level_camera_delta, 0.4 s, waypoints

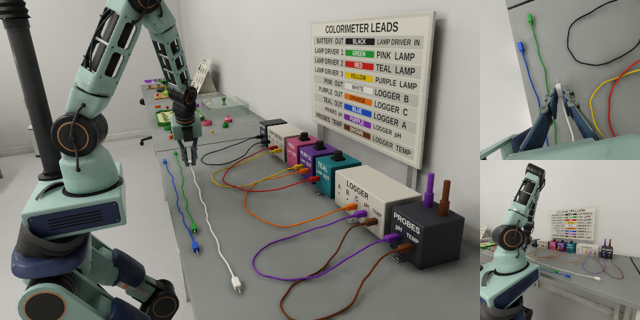R -212 428 1250, -8 91 41, 98 -1 22, 13. Base. Camera 1266, -2 33 94, 100 7 0

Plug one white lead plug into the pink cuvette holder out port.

R553480495500528500487
